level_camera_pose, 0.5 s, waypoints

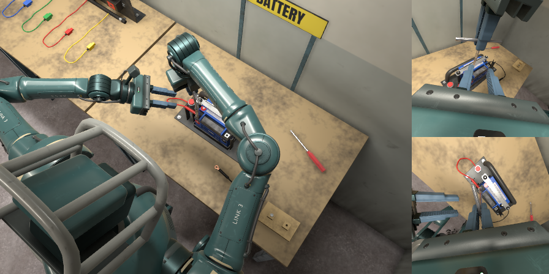R -68 799 490, 2 100 8, 90 -6 43, 7. L -132 827 474, 90 43 5, 5 1 -100, 30. Base. Camera 1861, -3 92 39, 100 4 0
R483700372502600508590494543007 L467707369590543505505501400030 B500500500

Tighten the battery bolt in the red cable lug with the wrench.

R483700375502600500590499544000 L467707368590542505505501400030
